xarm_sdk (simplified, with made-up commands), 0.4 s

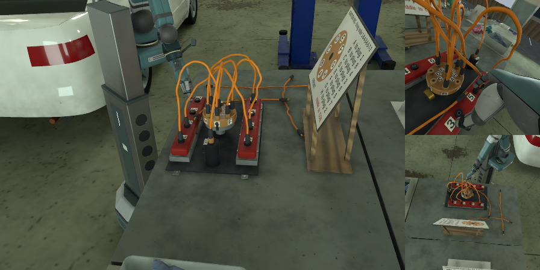R -5 -433 1019, 30 -3 -95, -59 -79 -16, 55, tips 15 1 124, 15 98 124, 6 44 74. Base. Camera -732 -1519 1660, 48 68 -55, 79 -61 -7
arm.set_servo_cartesian([-5.4, -433.5, 1019.2, -170.5, -15.1, -39.1])
arm.set_gripper_position(484)
arm.move_thumb(15.0, 1.4, 124.3)
arm.move_index(15.4, 98.1, 123.8)
arm.move_middle(5.7, 43.9, 74.5)
base.move(0.0, 0.0, 0.0)

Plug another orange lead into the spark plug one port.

arm.set_servo_cartesian([-10.8, -427.1, 1009.3, -175.6, -1.3, -13.5])
arm.set_gripper_position(462)
arm.move_thumb(15.0, 1.2, 124.2)
arm.move_index(15.0, 93.3, 124.9)
arm.move_middle(5.7, 43.9, 74.6)
